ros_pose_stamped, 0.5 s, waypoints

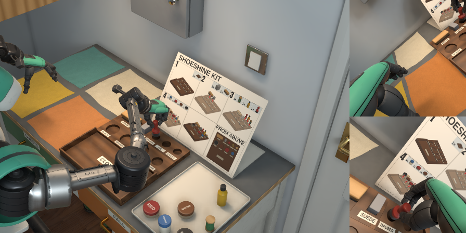R 640 -14 91, 6 0 -100, 100 7 6, 12, tips 15 33 124, 24 62 125, 6 60 125, -10 43 56, -22 42 51. L 379 316 213, 0 0 -100, -100 0 0, 96, tips 15 12 123, 21 -106 124, 4 -106 125, -13 -107 122, -28 -104 102. Base. Camera -139 -981 1172, 51 57 -65, 74 -67 1
right_pose: {position: {x: 0.6403, y: -0.0143, z: 0.0905}, orientation: {x: 0.683, y: 0.730, z: 0.022, w: 0.022}}
right_gripper: {position: 0.0125}
right_thumb: {thumb_x: 0.0153, thumb_y: 0.0334, thumb_z: 0.1244}
right_index: {index_x: 0.0240, index_y: 0.0619, index_z: 0.1253}
right_middle: {middle_x: 0.0055, middle_y: 0.0599, middle_z: 0.1251}
right_ring: {ring_x: -0.0103, ring_y: 0.0429, ring_z: 0.0561}
right_little: {little_x: -0.0221, little_y: 0.0424, little_z: 0.0508}
left_pose: {position: {x: 0.3792, y: 0.3163, z: 0.2125}, orientation: {x: 0.707, y: -0.707, z: 0.000, w: 0.000}}
left_gripper: {position: 0.0960}
left_thumb: {thumb_x: 0.0150, thumb_y: 0.0120, thumb_z: 0.1231}
left_index: {index_x: 0.0211, index_y: -0.1057, index_z: 0.1242}
left_middle: {middle_x: 0.0039, middle_y: -0.1062, middle_z: 0.1253}
left_ring: {ring_x: -0.0126, ring_y: -0.1069, ring_z: 0.1215}
left_little: {little_x: -0.0281, little_y: -0.1044, little_z: 0.1022}
base: {forward: 0.0000, left: 0.0000, turn_left: 0.000}

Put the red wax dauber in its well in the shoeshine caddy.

right_pose: {position: {x: 0.6394, y: -0.0156, z: 0.0816}, orientation: {x: 0.683, y: 0.730, z: 0.023, w: 0.022}}
right_gripper: {position: 0.0001}
right_thumb: {thumb_x: 0.0165, thumb_y: 0.0455, thumb_z: 0.1211}
right_index: {index_x: 0.0227, index_y: 0.0559, index_z: 0.1236}
right_middle: {middle_x: 0.0055, middle_y: 0.0550, middle_z: 0.1231}
right_ring: {ring_x: -0.0107, ring_y: 0.0424, ring_z: 0.0559}
right_little: {little_x: -0.0217, little_y: 0.0424, little_z: 0.0507}
left_pose: {position: {x: 0.3790, y: 0.3165, z: 0.2124}, orientation: {x: 0.707, y: -0.707, z: -0.001, w: 0.000}}
base: {forward: -0.0003, left: 0.0003, turn_left: 0.000}
